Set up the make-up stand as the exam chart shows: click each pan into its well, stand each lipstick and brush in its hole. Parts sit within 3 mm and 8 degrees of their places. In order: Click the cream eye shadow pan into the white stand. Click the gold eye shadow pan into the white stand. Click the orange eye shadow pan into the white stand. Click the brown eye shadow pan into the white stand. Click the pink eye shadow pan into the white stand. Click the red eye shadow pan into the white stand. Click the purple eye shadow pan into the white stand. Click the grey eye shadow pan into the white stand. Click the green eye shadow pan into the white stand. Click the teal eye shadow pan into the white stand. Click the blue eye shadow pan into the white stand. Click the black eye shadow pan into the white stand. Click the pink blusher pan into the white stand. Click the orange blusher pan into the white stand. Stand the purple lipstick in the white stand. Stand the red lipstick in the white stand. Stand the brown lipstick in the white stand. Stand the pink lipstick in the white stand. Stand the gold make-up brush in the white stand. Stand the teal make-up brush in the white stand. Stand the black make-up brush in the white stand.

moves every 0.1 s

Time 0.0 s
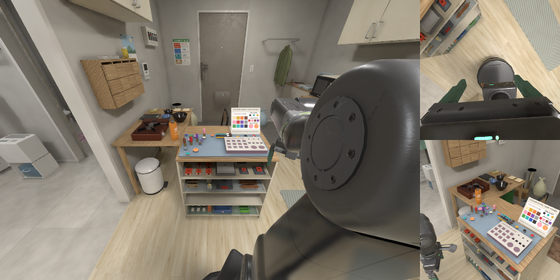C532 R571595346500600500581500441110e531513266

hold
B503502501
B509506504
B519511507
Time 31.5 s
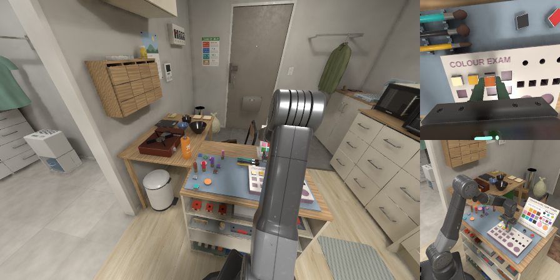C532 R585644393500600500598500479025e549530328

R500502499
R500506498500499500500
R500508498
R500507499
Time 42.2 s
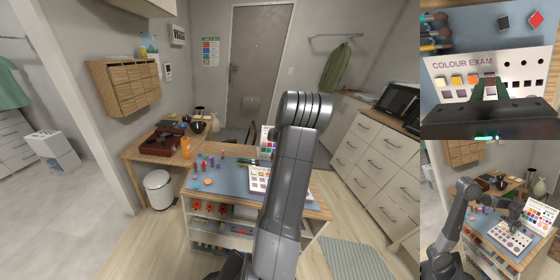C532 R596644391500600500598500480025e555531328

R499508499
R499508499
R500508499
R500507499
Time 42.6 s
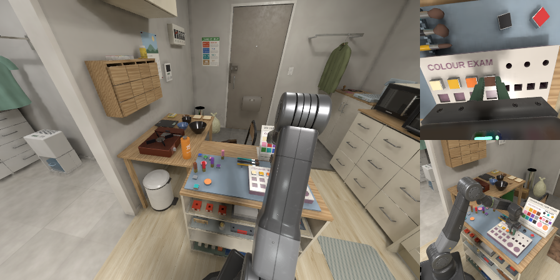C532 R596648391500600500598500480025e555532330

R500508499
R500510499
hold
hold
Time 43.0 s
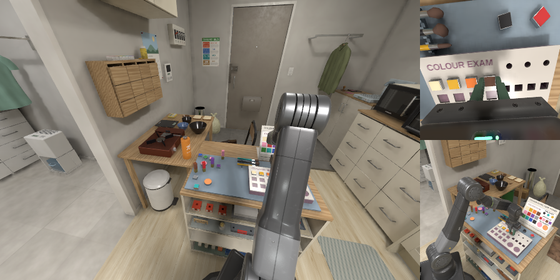C532 R596648391500600500598500480025e556533331

R500503499
R500497499
R500496499
hold
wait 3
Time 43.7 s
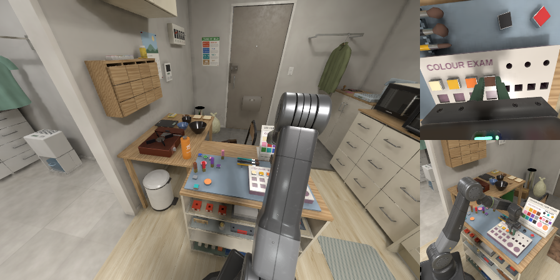C532 R595648391500600500598500480025e555532330

hold
R500497499
hold
hold
R500498499500500500510
R500498499500500500506
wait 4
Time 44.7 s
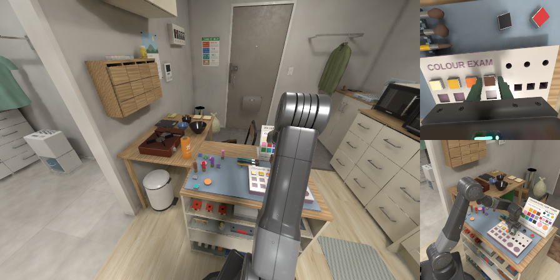C532 R596648391500600500598500480035e555532330

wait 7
R499499499
hold
hold
hold
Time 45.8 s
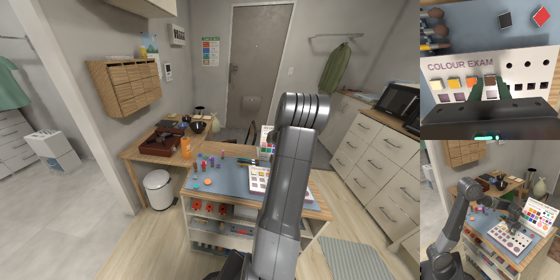C532 R595648391500600500598500480031e555532330

R499494499
R497488501500499500500
R486484506500497500500
R474485512500494500500
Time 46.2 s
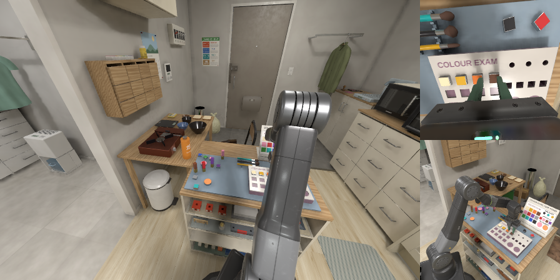C532 R593644392500600500598500482031e553531329

R466487517500488500500
R463489519500483500511
R461491519500481500500
R460492519501481500500
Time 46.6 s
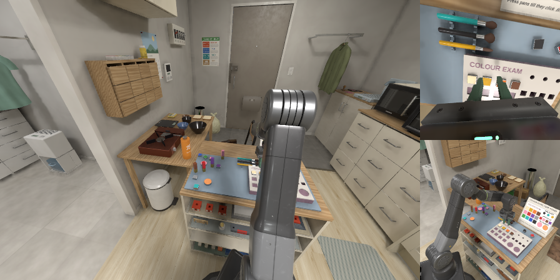C532 R575639401500600500600500507039e546530329

R460493520500481500500
R461493519500480500500
R461494519500480501500
R461493519500481501500
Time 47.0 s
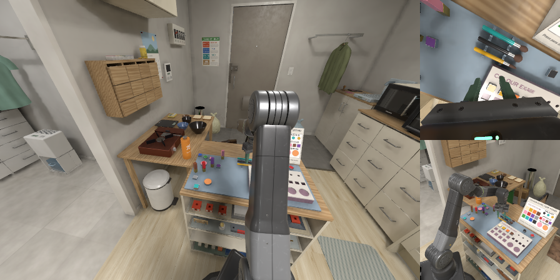C532 R561637409500600500595500533042e538531332

R461494520501481500500
R461494519501481500500
R461493518500481501500
R461493519500481501500
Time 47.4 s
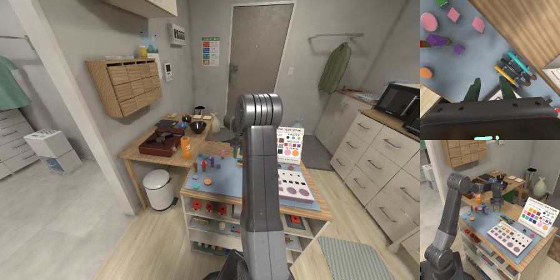C532 R542634419500600500579500561042e531534336

R461494519500481500500
R461494519500481500500
R460495519501481500500
R460497519501481501500
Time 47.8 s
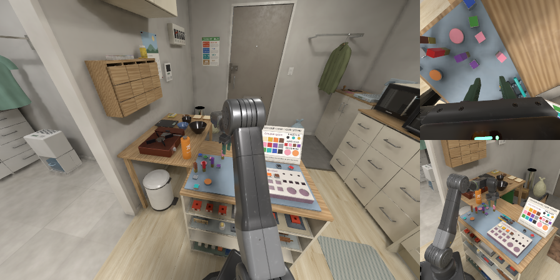C532 R525632428501600500559500581042e523538341

R461502519500481501500
R463507519500481500500
R465515517500481500500
R469521514501482501500
